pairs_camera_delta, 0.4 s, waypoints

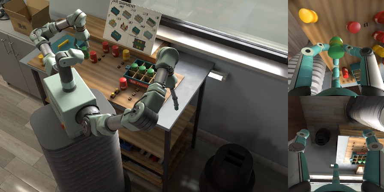R 103 3 1479, 2 70 72, -53 -60 60, 142, tips 0 -82 147, 71 41 147, -71 41 147. L -391 -312 2083, 1 69 72, 37 -68 64, 37, tips 0 27 145, 24 -13 145, -22 -13 145. Base. Camera 2340, -2 -70 -72

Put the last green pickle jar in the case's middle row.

R: position x=+0 y=+0 z=+0 rotation rx=+0.1 ry=+0.0 rz=+0.0 | L: position x=+155 y=+30 z=-33 rotation rx=-0.4 ry=-1.7 rz=-2.4 grip=-15 thumb thumb_x=+0 thumb_y=-20 thumb_z=-9 index index_x=-24 index_y=+15 index_z=-12 middle middle_x=+23 middle_y=+14 middle_z=-13 | base forward=+0 left=+0 turn_left=+0.0
